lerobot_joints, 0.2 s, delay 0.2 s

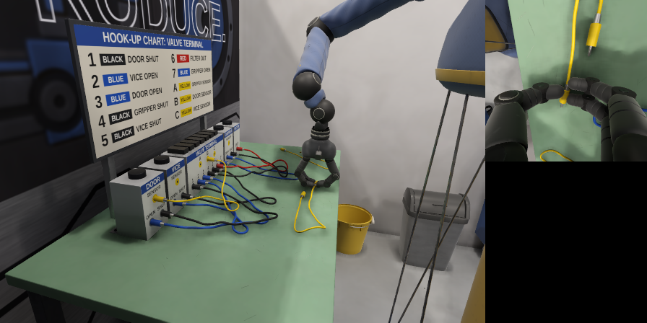R joints 57 64 -103 128 -64 -38 168, 387 -349 857, -1 -4 -100, 94 -34 1, 4, tips 0 -15 158, 15 12 159, -15 11 160. Torso joints 938. Base. Camera 673 596 1287, -3 -94 -33, -100 3 0
{"j1.pos": 57.2, "j2.pos": 63.8, "j3.pos": -103.4, "j4.pos": 127.6, "j5.pos": -64.1, "j6.pos": -37.8, "j7.pos": 167.6, "grip.pos": 3, "thumb_x.pos": 0.0, "thumb_y.pos": -14.7, "thumb_z.pos": 157.6, "index_x.pos": 15.2, "index_y.pos": 12.2, "index_z.pos": 159.2, "middle_x.pos": -15.2, "middle_y.pos": 11.2, "middle_z.pos": 159.9, "t1.pos": 938.3, "forward.pos": 0.0, "left.pos": 0.0, "turn_left.pos": 0.0}

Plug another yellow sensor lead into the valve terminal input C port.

{"j1.pos": 59.8, "j2.pos": 65.2, "j3.pos": -101.0, "j4.pos": 132.2, "j5.pos": -70.5, "j6.pos": -35.6, "j7.pos": 172.9, "grip.pos": 0, "thumb_x.pos": 0.0, "thumb_y.pos": 1.7, "thumb_z.pos": 147.8, "index_x.pos": 15.2, "index_y.pos": -1.7, "index_z.pos": 151.9, "middle_x.pos": -15.2, "middle_y.pos": -4.7, "middle_z.pos": 151.6, "t1.pos": 938.0, "forward.pos": 0.0, "left.pos": 0.1, "turn_left.pos": 0.0}
